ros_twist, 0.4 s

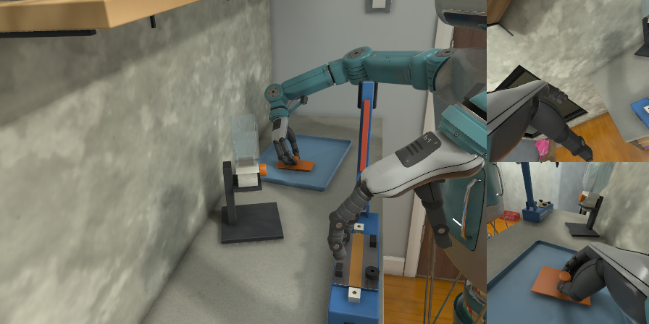R 451 -410 33, -43 25 -86, 50 87 0, 15, tips 15 33 123, 21 64 124, 5 63 124. L 406 375 316, 0 0 -100, -100 0 0, 96, tips 15 12 123, 21 -106 124, 4 -106 125. Base. Camera 543 755 619, 5 -89 -45, -100 -2 -7

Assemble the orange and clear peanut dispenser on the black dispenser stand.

right_twist: {linear: {x: 0.000, y: 0.000, z: 0.087}, angular: {x: 0.00, y: 0.00, z: -0.07}}
right_gripper: {position: 0.001}
right_thumb: {thumb_x: -0.003, thumb_y: -0.017, thumb_z: 0.011}
right_index: {index_x: 0.000, index_y: 0.011, index_z: 0.006}
right_middle: {middle_x: 0.000, middle_y: 0.006, middle_z: 0.004}
left_twist: {linear: {x: 0.000, y: 0.000, z: 0.000}, angular: {x: 0.00, y: 0.00, z: 0.00}}
left_gripper: {position: 0.096}
left_thumb: {thumb_x: 0.000, thumb_y: 0.000, thumb_z: 0.000}
left_index: {index_x: 0.000, index_y: 0.000, index_z: 0.000}
left_middle: {middle_x: 0.000, middle_y: 0.000, middle_z: 0.000}
cmd_vel: {linear: {x: 0.000, y: 0.000}, angular: {z: 0.000}}
